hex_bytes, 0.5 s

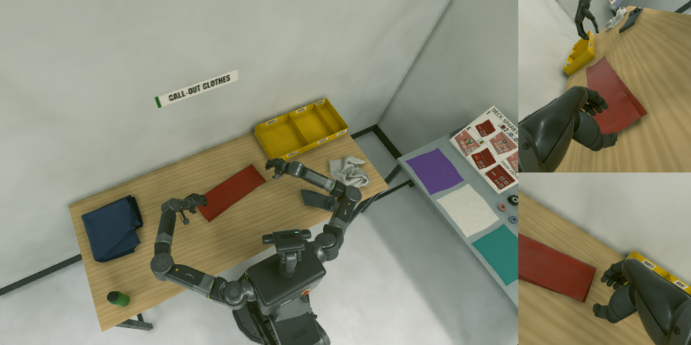R 128 1598 846, -23 97 -2, -53 -11 84, 44, tips 14 18 124, 21 77 125, 4 77 125, -13 77 122, -27 79 109. L -259 1659 650, 10 99 7, -79 13 -60, 49, tips 15 -15 124, 21 -79 126, 4 -79 125, -13 -80 121, -28 -81 109. Base. Camera 1736, 3 88 47, 100 -4 0

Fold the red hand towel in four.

80080080080080080089F8008008008008008008008008008008008008008008008227A8A238837F880A85F80282280180081180780080C800800821800800800800800800800
